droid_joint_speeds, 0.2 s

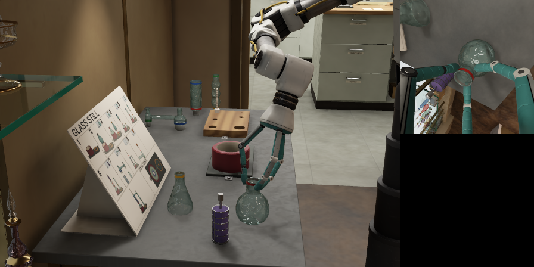R joints 64 16 -94 104 -139 68 113, 428 163 101, 34 31 -89, -91 35 -23, 33, tips 0 -23 199, 19 11 198, -20 12 199. Torso joints 451. Base. Camera 510 1367 648, 4 -94 -33, -100 -4 -1

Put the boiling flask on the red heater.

[0.03, 0.01, 0.03, 0.04, 0.04, 0.05, 0.02, 0.90, 0.000, 0.000, 0.000, 0.000, 0.000, 0.000, 0.000, 0.000, 0.000, 0.000, 0.000, 0.000, 0.00]
